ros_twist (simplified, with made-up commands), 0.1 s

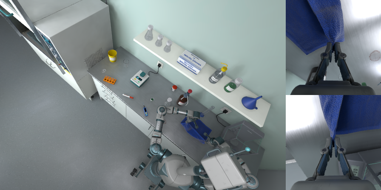R 450 -151 106, 12 5 -99, 99 -10 11, 4. L 501 110 109, 1 -2 -100, -85 52 -2, 5. Base. Camera -212 348 1502, 41 21 -89, 62 -78 11

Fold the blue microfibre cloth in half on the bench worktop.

right_twist: {linear: {x: 0.054, y: -0.006, z: 0.019}, angular: {x: 0.00, y: 0.00, z: 0.00}}
right_gripper: {position: 0.000}
left_twist: {linear: {x: 0.021, y: 0.029, z: 0.020}, angular: {x: 0.00, y: 0.01, z: 0.64}}
left_gripper: {position: 0.000}
cmd_vel: {linear: {x: 0.000, y: 0.000}, angular: {z: 0.00}}
